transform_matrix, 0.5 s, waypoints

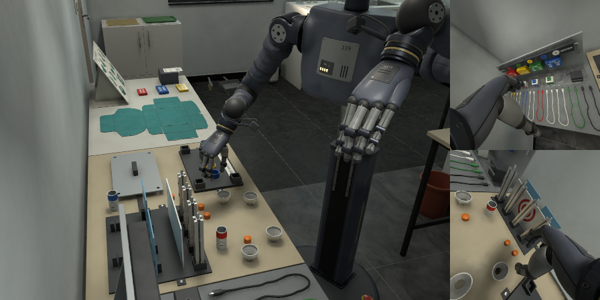R 424 -214 940, 0 0 -100, 100 2 0, 44, tips 15 18 124, 24 76 125, 6 76 125, -10 40 66, -22 39 60. L 599 330 1325, 0 0 -100, -100 0 0, 96, tips 15 12 123, 21 -106 124, 4 -106 125, -13 -107 122, -28 -104 102. Base. Camera 1202 595 1638, -63 -62 -48, -70 71 1
right matrix: -0.022 1.000 -0.003 0.424 1.000 0.022 -0.003 -0.214 -0.003 -0.003 -1.000 0.940; gripper: 0.044; thumb: 0.015 0.018 0.124; index: 0.024 0.076 0.125; middle: 0.006 0.076 0.125; ring: -0.010 0.040 0.066; little: -0.022 0.039 0.060
left matrix: 0.001 -1.000 -0.001 0.599 -1.000 -0.001 0.001 0.330 -0.001 0.001 -1.000 1.325; gripper: 0.096; thumb: 0.015 0.012 0.123; index: 0.021 -0.106 0.124; middle: 0.004 -0.106 0.125; ring: -0.013 -0.107 0.122; little: -0.028 -0.104 0.102
base: 0.000 0.000 0.000

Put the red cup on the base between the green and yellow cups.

right matrix: -0.022 1.000 0.001 0.549 1.000 0.022 -0.001 -0.059 -0.001 0.001 -1.000 0.929; index: 0.024 0.077 0.125; little: -0.021 0.039 0.060
left matrix: 0.001 -1.000 -0.001 0.599 -1.000 -0.001 0.000 0.330 0.000 0.001 -1.000 1.325
